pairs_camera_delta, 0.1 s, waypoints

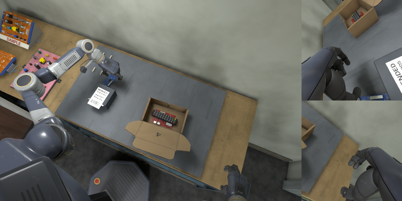R 294 309 756, 5 26 96, 39 -89 22, 52, tips 15 13 125, 24 80 125, 7 80 125, -10 41 66, -22 39 60. L -211 -131 1090, 0 38 92, -94 -31 13, 38, tips 15 -10 113, 15 -83 114, 6 -43 74, -10 -40 66, -21 -39 60. Base. Camera 1949, 0 -38 -93

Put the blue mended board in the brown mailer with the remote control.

R: position x=+0 y=+0 z=+0 rotation rx=+0.2 ry=-0.3 rz=-0.5 grip=-1 thumb thumb_x=+0 thumb_y=+0 thumb_z=+0 index index_x=+0 index_y=+0 index_z=+0 middle middle_x=+0 middle_y=+0 middle_z=+0 ring ring_x=+0 ring_y=+0 ring_z=+0 little little_x=+0 little_y=+0 little_z=+0 | L: position x=-43 y=-23 z=+25 rotation rx=+0.0 ry=+4.1 rz=+11.3 grip=-1 thumb thumb_x=+0 thumb_y=+0 thumb_z=+0 index index_x=+0 index_y=-1 index_z=+0 middle middle_x=+0 middle_y=+0 middle_z=+0 ring ring_x=+0 ring_y=+0 ring_z=+0 little little_x=+0 little_y=+0 little_z=+0 | base forward=+0 left=+0 turn_left=+0.0
